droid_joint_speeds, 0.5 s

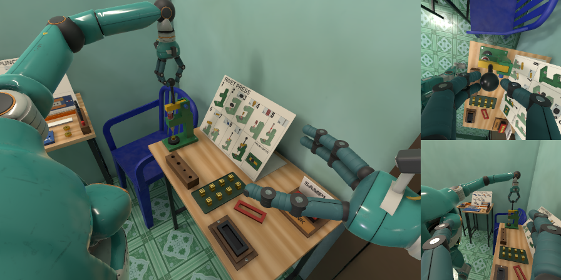R joints 52 38 12 100 -52 92 -128, 400 -148 453, -22 97 -7, 97 23 3, 126, tips 0 -75 146, 12 74 147, -12 74 147. L joints 101 87 -80 74 105 -97 -161, 488 483 317, -1 -1 -100, 99 15 -1, 33, tips 0 25 145, 12 -25 146, -12 -25 146. Torso joints 470. Base. Camera 191 -274 670, 41 65 -63, 85 -53 0

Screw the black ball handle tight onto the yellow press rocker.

[0.00, 0.00, 0.00, 0.00, 0.00, 0.00, 0.00, 0.00, 0.000, 0.000, 0.000, 0.000, 0.000, 0.000, 0.000, 0.000, 0.000, 0.15, 0.05, -0.21, 0.07, 0.05, 0.09, 2.16, 0.71, 0.000, 0.001, 0.002, 0.000, 0.000, 0.000, 0.000, 0.000, 0.000, -0.001, 0.000, 0.000, 0.000]
